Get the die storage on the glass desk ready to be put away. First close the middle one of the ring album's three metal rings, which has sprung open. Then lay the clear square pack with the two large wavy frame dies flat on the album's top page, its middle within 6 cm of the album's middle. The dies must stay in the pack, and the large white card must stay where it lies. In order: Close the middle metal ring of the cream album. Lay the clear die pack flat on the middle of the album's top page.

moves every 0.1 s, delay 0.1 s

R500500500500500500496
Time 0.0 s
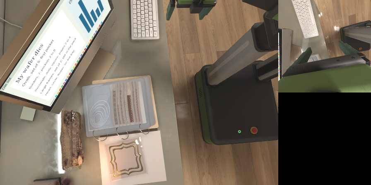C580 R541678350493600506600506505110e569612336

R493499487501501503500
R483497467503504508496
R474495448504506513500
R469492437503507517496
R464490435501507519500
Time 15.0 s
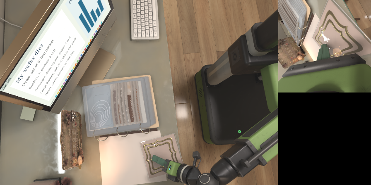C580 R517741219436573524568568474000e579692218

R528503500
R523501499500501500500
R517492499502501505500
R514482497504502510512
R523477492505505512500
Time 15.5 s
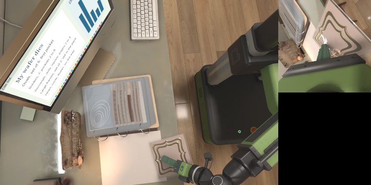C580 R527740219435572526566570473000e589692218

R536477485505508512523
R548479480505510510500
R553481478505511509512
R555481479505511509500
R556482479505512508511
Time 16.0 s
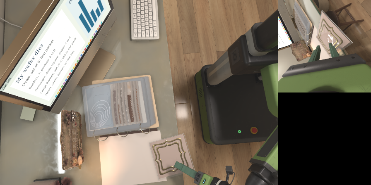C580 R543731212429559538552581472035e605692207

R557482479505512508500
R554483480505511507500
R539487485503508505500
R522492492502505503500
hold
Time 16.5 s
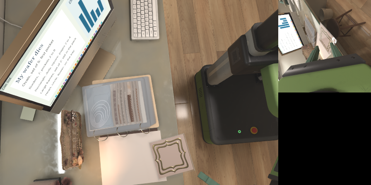C580 R563725204429549551539587471046e622692193

hold
hold
hold
R500503500
R500509500e500508500
R500518500e500517500
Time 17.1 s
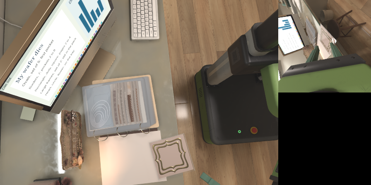C580 R564725204430548552539587471046e623692191

R500527500e499524501
R500534500e498529501
R500536500e498530501
R500535500e499530501
R500531500e500530500
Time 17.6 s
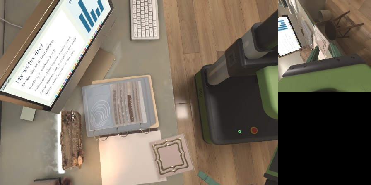C580 R564736204430550552540587470046e623701191

R500524500e501528499
R500515500e501518499
hold
hold
hold
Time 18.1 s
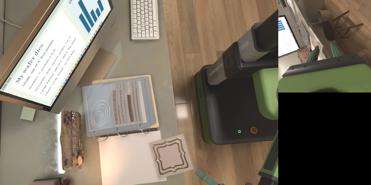C580 R564743204430549552539587471046e623711191

R498500500
R489500505
R479500511
R471500516
R470498516500500501488
R478490512503500504500
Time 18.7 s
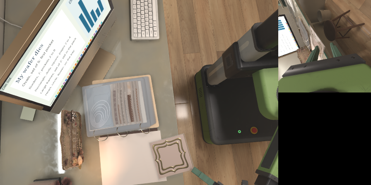C580 R559743207430549552539587471046e618711193

R487480506506500508485
R496472502508500511500
R499468500509500512492
R500467500509500512500
R500468500508500512500
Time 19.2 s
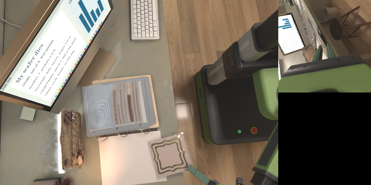C580 R553736210426538556530592477017e616711194

R500477500506500509500
hold
hold
R500498500501500501482
hold
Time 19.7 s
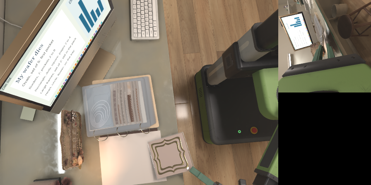C580 R553728210423526558521597484017e618711193

hold
hold
R500498500
R500490500502500503500
R500481500505500507500
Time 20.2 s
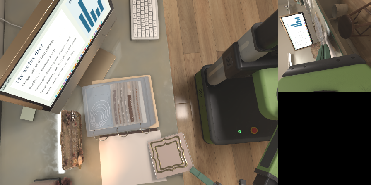C580 R553728210423526558520597485001e618711193

R500474500507500509500
R500472499507500510500
R500479500505500508500
R500487500
hold
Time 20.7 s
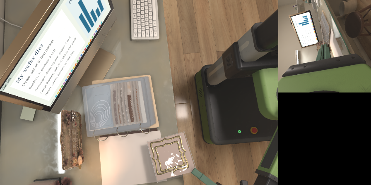C580 R553720210421513559511599492001e619711192

hold
hold
hold
R484499514
R468499528
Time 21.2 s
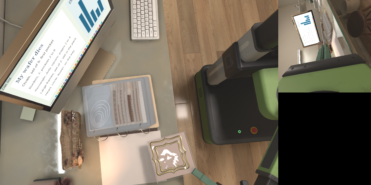C580 R553718210420511560509599493001e619711192

R454500541
R449500545
R448500546501499500500
R448499546
R448499546
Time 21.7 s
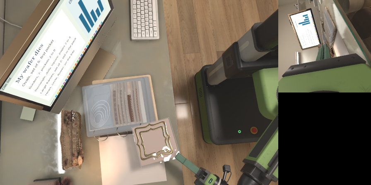C580 R535718226420511560509599493001e606711204

R448499546
R448499546
R448499546
R448500546
R448500546
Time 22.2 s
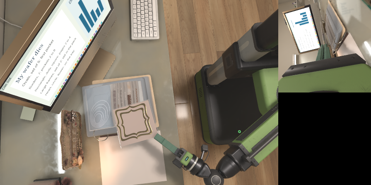C580 R512718247420511559509599493001e586711222

R449501546500499500500
R452503543499499499500
R464510532497499497500
R478517519496499494500
R490516508496500495500
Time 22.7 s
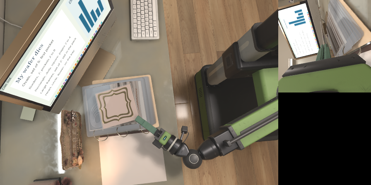C580 R496720262420514558511599492001e573711233

hold
R499504500499500499500
hold
R500500500
hold
R500500500500500500540
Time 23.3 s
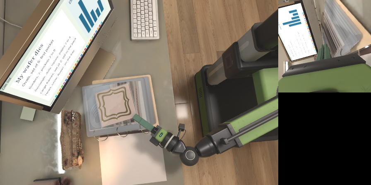C580 R495723263421519558515598489001e571711235

R500500500500500500540
R500500500500500500540
R500500500500500500535
hold
hold
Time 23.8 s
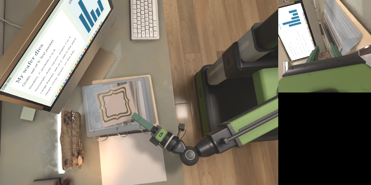C580 R495724263421519558515598489053e570711236

hold
hold
R506500495
R516500488
R525496482501500501500
R529487480503500504500
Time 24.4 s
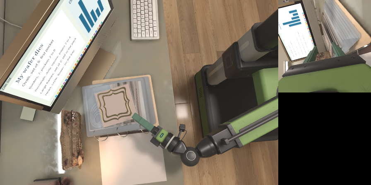C580 R496724262421519558515598489059e572711235

R529477480506500508511
R528468480508500511500
R528462480509500513513
R528459481510500515500
R523463484509500513500
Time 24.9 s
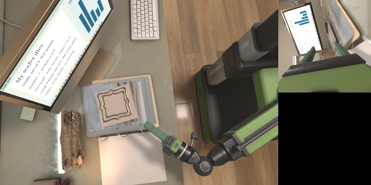C580 R508715254419507559505600496080e583711228

R515475489
hold
hold
R500498500
hold
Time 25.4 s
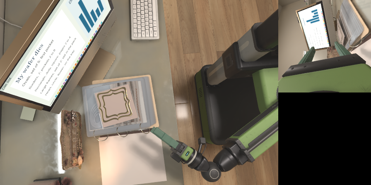C580 R514706249419493559494600504080e588711225

hold
hold
hold
hold
hold
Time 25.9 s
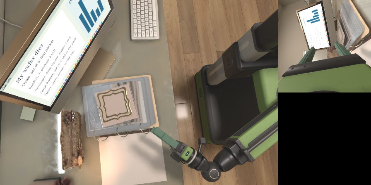C580 R514706249419493559494600504080e588711225

hold
hold
hold
hold
hold
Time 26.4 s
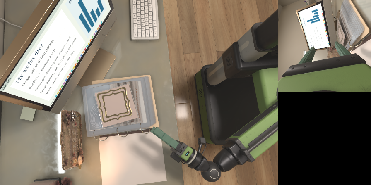C580 R514706249419493559494600504080e588711225

done
